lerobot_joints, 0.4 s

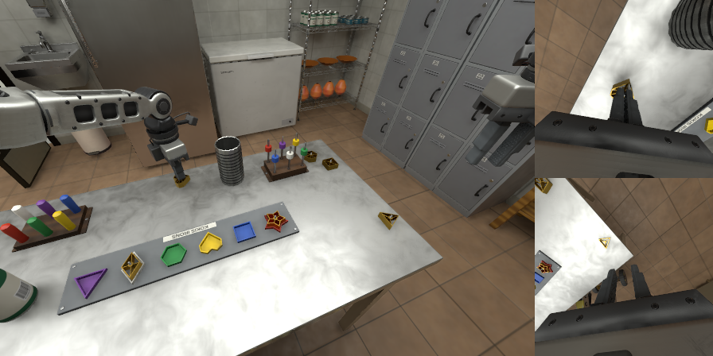R joints 100 65 -81 98 -83 107 -141, 427 -346 233, 0 0 -100, -8 -100 0, 26. L joints 93 35 -112 62 102 -73 -21, 565 277 42, 0 0 -100, -71 -70 0, 3. Torso joints 255. Base. Head 3 43. Camera 123 4 451, 73 4 -68, 5 -100 0
{"right_j1.pos": 100.1, "right_j2.pos": 65.3, "right_j3.pos": -81.0, "right_j4.pos": 98.5, "right_j5.pos": -83.0, "right_j6.pos": 107.4, "right_j7.pos": -141.1, "right_grip.pos": 24, "left_j1.pos": 92.9, "left_j2.pos": 34.8, "left_j3.pos": -112.3, "left_j4.pos": 62.0, "left_j5.pos": 102.2, "left_j6.pos": -72.8, "left_j7.pos": -20.6, "left_grip.pos": 3, "t1.pos": 255.2, "forward.pos": 0.0, "left.pos": 0.0, "turn_left.pos": 0.0, "pan.pos": 2.9, "tilt.pos": 42.9}

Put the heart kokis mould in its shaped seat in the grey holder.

{"right_j1.pos": 100.2, "right_j2.pos": 65.3, "right_j3.pos": -81.0, "right_j4.pos": 98.5, "right_j5.pos": -83.0, "right_j6.pos": 107.4, "right_j7.pos": -141.1, "right_grip.pos": 24, "left_j1.pos": 100.5, "left_j2.pos": 39.1, "left_j3.pos": -110.5, "left_j4.pos": 73.6, "left_j5.pos": 102.1, "left_j6.pos": -79.2, "left_j7.pos": -8.0, "left_grip.pos": 0, "t1.pos": 255.2, "forward.pos": 0.0, "left.pos": 0.1, "turn_left.pos": 0.0, "pan.pos": 2.9, "tilt.pos": 42.9}
